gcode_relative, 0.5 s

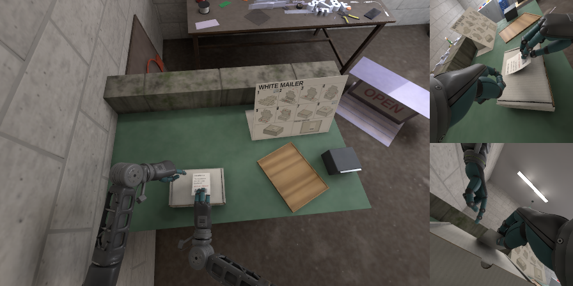R 342 40 977, 85 -10 -52, 52 -6 85, 0, tips 15 43 124, 24 53 125, 6 54 125, -11 43 56. L 409 166 992, -3 7 -100, -46 88 8, 0, tips 33 -78 95, 29 -110 122, 5 -40 64, -10 -38 59. Base. Head -5 66. Camera 219 -5 1741, 41 -4 -91, -9 -100 0

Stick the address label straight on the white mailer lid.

T2 G91 G1 X-1.7 Y-57.4 Z-26.0
